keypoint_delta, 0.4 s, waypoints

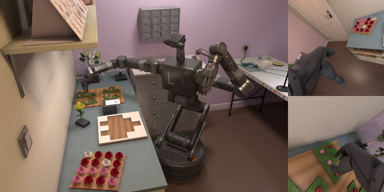R -558 902 1812, 0 100 0, -67 0 74, 17, tips 15 24 125, 15 69 126, 6 43 74, -10 40 66, -21 39 60. L 322 553 1100, 0 100 0, 55 0 83, 96, tips 15 12 123, 21 -106 124, 4 -106 125, -13 -107 122, -28 -104 102. Base. Camera 973, -1 48 88, 100 3 0

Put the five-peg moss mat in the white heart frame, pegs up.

R498518499501501499501501499t500500500i499501500m500500500r500500500l500500499 L500500500
